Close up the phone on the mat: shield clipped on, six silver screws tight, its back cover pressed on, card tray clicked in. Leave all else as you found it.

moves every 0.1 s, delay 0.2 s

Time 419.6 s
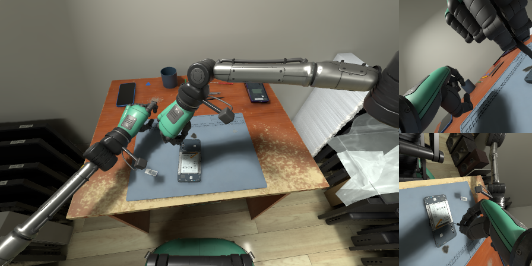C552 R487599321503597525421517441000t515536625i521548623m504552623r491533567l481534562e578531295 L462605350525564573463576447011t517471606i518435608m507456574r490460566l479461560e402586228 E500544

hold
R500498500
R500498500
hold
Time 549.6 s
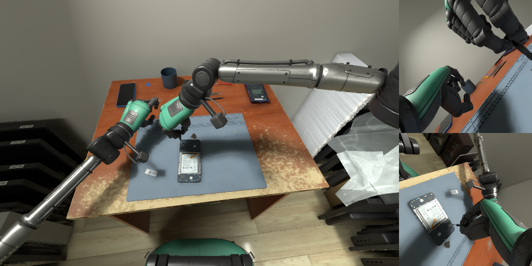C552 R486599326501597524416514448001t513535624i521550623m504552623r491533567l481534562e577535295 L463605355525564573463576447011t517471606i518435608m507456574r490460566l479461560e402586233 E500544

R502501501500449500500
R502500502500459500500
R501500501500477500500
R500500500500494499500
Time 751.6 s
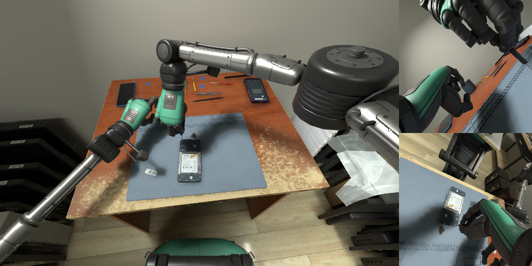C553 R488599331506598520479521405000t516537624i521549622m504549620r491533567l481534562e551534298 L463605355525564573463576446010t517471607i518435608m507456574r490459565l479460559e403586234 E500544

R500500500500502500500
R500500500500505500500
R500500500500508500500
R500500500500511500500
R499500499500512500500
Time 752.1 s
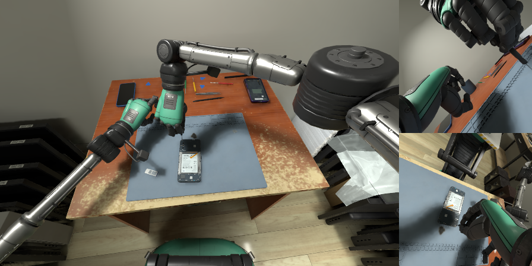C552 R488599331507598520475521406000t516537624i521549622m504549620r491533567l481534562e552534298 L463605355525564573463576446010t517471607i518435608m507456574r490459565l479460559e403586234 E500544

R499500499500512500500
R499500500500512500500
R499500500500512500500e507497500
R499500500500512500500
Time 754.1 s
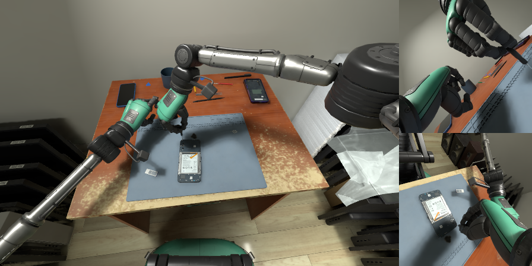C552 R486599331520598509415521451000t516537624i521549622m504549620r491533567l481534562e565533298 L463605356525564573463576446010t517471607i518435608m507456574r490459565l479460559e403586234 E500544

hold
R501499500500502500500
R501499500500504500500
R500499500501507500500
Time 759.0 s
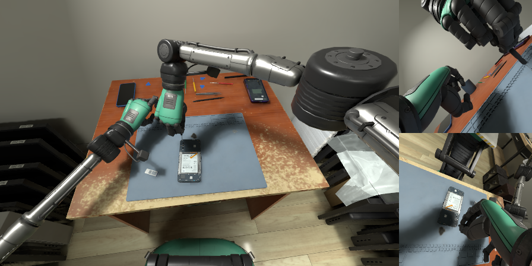C552 R487599331508598519474520406000t516537624i521549622m504548619r491533567l481534562e551535298 L463605355525564573463576446010t517471607i518435608m507456574r490459565l479460559e403586234 E500544

hold
hold
hold
R500501501
R500501501500501500500
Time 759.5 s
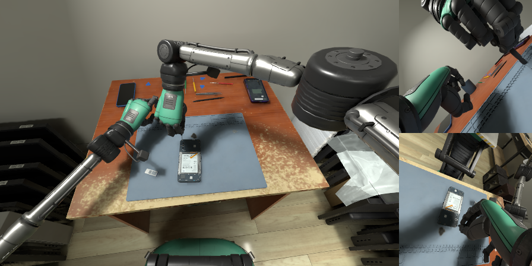C552 R487599331508598519474520406000t516537624i521549622m504548619r491533567l481534562e551535298 L463605355525564573463576446010t517471607i518435608m507456574r490459565l479460559e403586234 E500544

R500501500500504500500
R500501500500508500500
R499501500500512500500
R499501500500515500500
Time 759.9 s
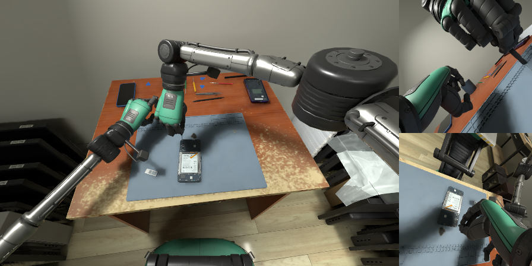C552 R487599331509598519469521407000t516537624i521549622m504548619r491533567l481534562e552535298 L463605355525564573463576446010t517471607i518435608m507456574r490459565l479460559e403586234 E500544

R499501500500517500500e510498500
R499500500500517500500
R499500500500517500500
R499501500500517500500
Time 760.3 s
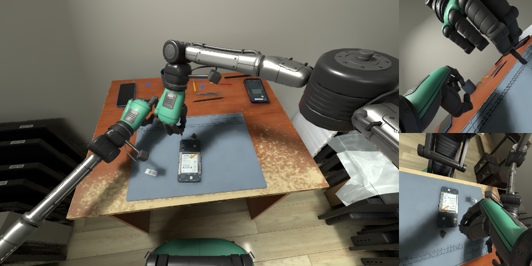C552 R487599331514598516448521417000t516537624i521549622m504548619r491533567l481534562e555534298 L463605356525564573463576446010t517471607i518435608m507456574r490459565l479460559e403585234 E500544

R499501501500517500500
R499500501500517500500
R499500500500517500500
R499500501500517500500e511497500
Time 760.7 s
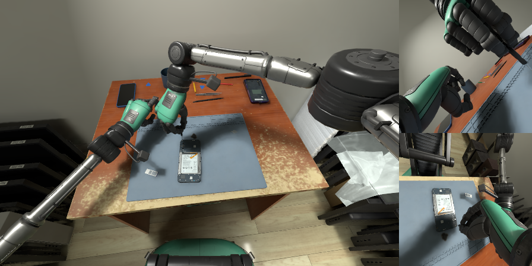C552 R487599331517598513432521430000t516537624i521549622m504548619r491533567l481534562e559535298 L463605356525564573463576446010t517471607i518435608m507456574r490459565l479460559e403586234 E500544

R499500501500517501500
R499500501500517501500
R500500501500517500500
R499501500500516500500
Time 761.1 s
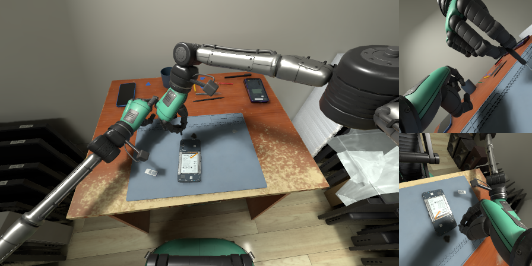C552 R487599331519598509417521448000t516537624i521549622m504548619r491533567l481534562e564534298 L463605355525564573463576446010t517471607i518435608m507456574r490459565l479460559e403586234 E500544

R499500500500514500500
R500500500500511500500e506495499
R500500501500506500500
hold
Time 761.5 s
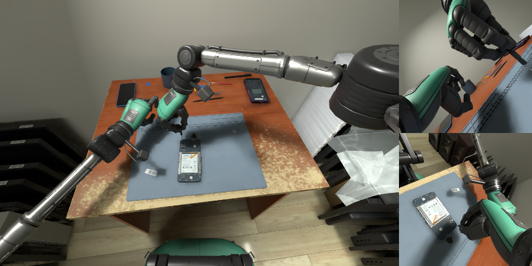C552 R486599331521598505409521465000t516537624i521549622m504548619r491533567l481534562e567533298 L463605355525564573463576446010t517471607i518435608m507456574r490459565l479460559e403586234 E500544

hold
hold
hold
hold
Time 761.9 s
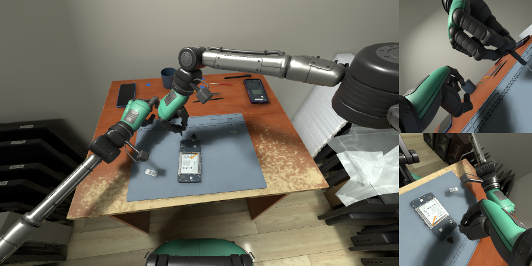C552 R486600331521598504408521467000t516537624i521550622m504548619r491533567l481534562e567533298 L463605356525564573463576446010t517471607i518435608m507456574r490459565l479460559e403586234 E500544

hold
hold
hold
hold
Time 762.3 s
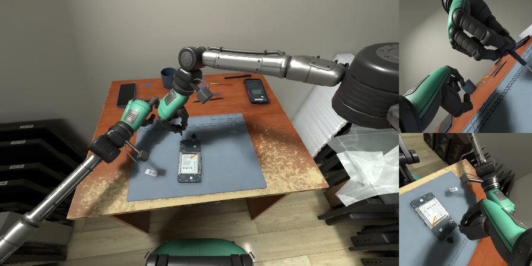C552 R486600331521598504408521467000t516537624i521550622m504548619r491533567l481534562e567533298 L463605356525564573463576446010t517471607i518435608m507456574r490459565l479460559e403586234 E500544

hold
hold
hold
hold
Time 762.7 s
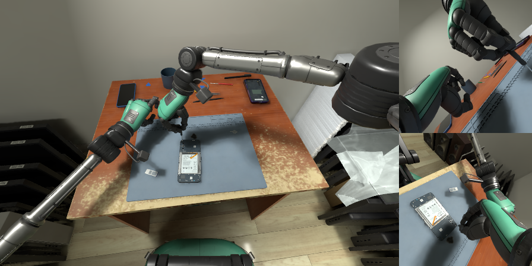C552 R486600331521598504408521467000t516537624i521550622m504548619r491533567l481534562e567533298 L463605356525564573463576446010t517471607i518435608m507456574r490459565l479460559e403586234 E500544

hold
hold
hold
hold
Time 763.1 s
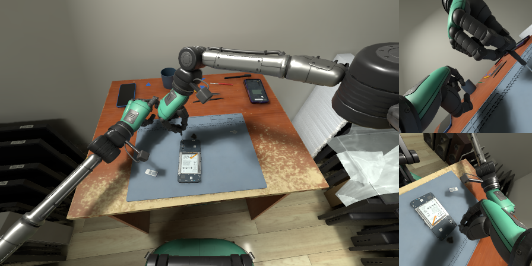C552 R486600331521598504408521467000t516537624i521550622m504548619r491533567l481534562e567533298 L463605356525564573463576446010t517471607i518435608m507456574r490459565l479460559e403586234 E500544

hold
hold
hold
hold
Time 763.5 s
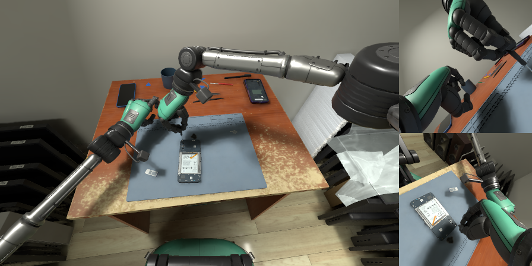C552 R486600331521598504408521467000t516537624i521550622m504548619r491533567l481534562e567533298 L463605356525564573463576446010t517471607i518435608m507456574r490459565l479460559e403586234 E500544

hold
hold
R500499500500502500500
R501498500499502500500
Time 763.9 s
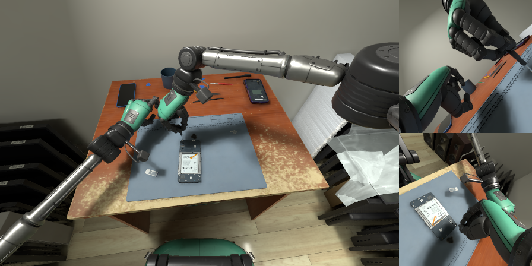C552 R486600331521598504408521467000t516537624i521550622m504548619r491533567l481534562e567533298 L463605356525564573463576446010t517471607i518435608m507456574r490459565l479460559e403586234 E500544

R501497500499498500500
R500497499500492501500
R500498498500483500500
R501499499500475500500
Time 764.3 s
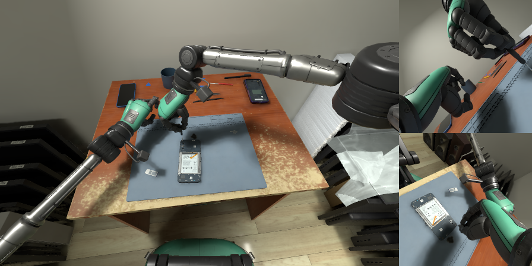C552 R486599331520598504409520464000t516537624i521550622m504548619r491533567l481534562e567533298 L463605356525564573463576446010t517471607i518435608m507456574r490459565l479460559e403586234 E500544

R501499499500465500500
R502500499500457500500e473501501
R502500498500453500500
R503500499500453500500
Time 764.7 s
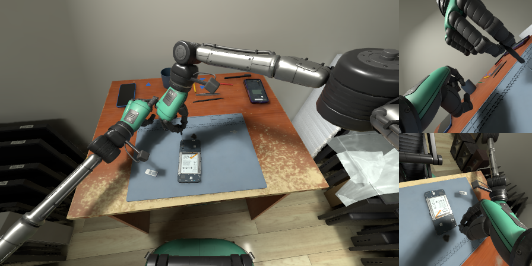C552 R487599331516598512434520428000t516537624i521550622m504548619r491533567l481534562e559535298 L463605356525564573463576446010t517471607i518435608m507456574r490459565l479460559e403586234 E500544

R502500499500459500500
R501499500500469500500
R501500500500484500500
R500501500500497499500e497496499
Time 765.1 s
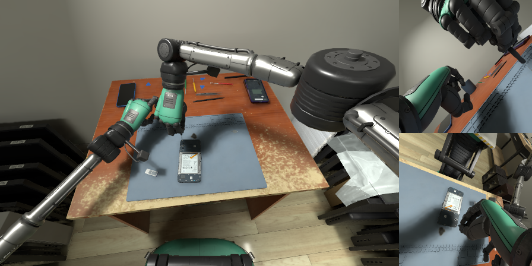C552 R487598331507598519483520403000t516537624i521550622m504548619r491533567l481534562e549535298 L463605355525564573463576446010t517471607i518435608m507456574r490459565l479460559e403586234 E500544

R500502500501505499500
R499501500501507500500
hold
hold
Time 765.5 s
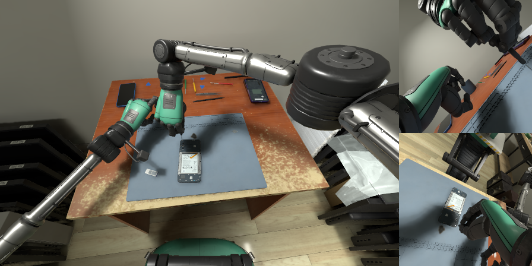C552 R487599331507598519482521404000t516537624i521550622m504548619r491533567l481534562e549534298 L463605355525564573463576446010t517471607i518435608m507456574r490459565l479460559e403586234 E500544

hold
R501499500500502500500
R501499499500504500500
hold
hold
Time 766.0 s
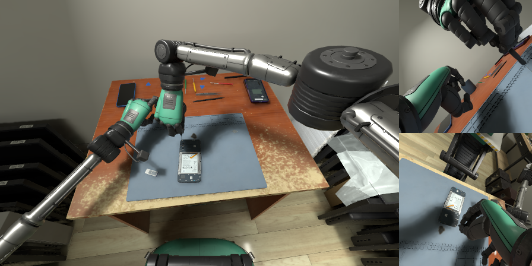C552 R487599331508598519479520404000t516537624i521550622m504548619r491533567l481534562e550534298 L463605355525564573463576446010t517471607i518435608m507456574r490459565l479460559e403586234 E500544

R500500500
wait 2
R500500500500502500500
R500500500500504500500
hold
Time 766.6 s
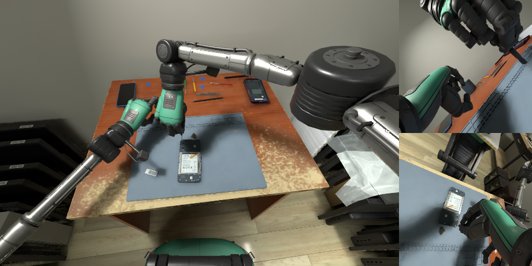C552 R488599331508598519477520405000t516537624i521550622m504548619r491533567l481534562e550534298 L463605355525564573463576446010t517471607i518435608m507456574r490459565l479460559e403586234 E500544

hold
R500500499500502500500
R500500499500504500500
hold
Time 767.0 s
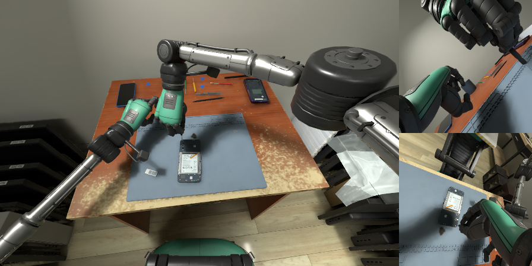C552 R487599331509598519474520406000t516537624i521550622m504548619r491533567l481534562e551534298 L463605355525564573463576446010t517471607i518435608m507456574r490459565l479460559e403586234 E500544

hold
R500499500
hold
hold
